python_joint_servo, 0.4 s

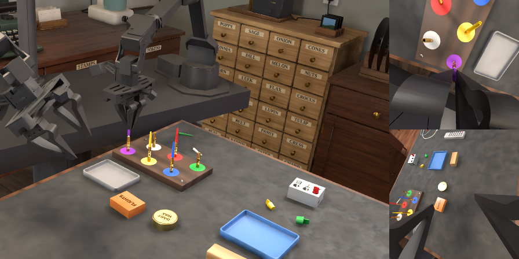R joints 20 9 98 29 40 147, 514 -234 201, 42 49 -77, 62 -77 -15, 66. L joints 62 34 71 0 74 -101, 301 23 91, 0 -1 -100, 31 -95 1, 4. Camera 1185 -601 597, -65 63 -42, 65 75 10
right.servo_j([0.355, 0.162, 1.711, 0.506, 0.703, 2.571])
right.gripper.move(0.066)
left.servo_j([1.075, 0.595, 1.247, 0.002, 1.294, -1.758])
left.gripper.move(0.004)

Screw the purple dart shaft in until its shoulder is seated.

left.servo_j([1.075, 0.595, 1.247, 0.001, 1.296, -2.623])
left.gripper.move(0.000)
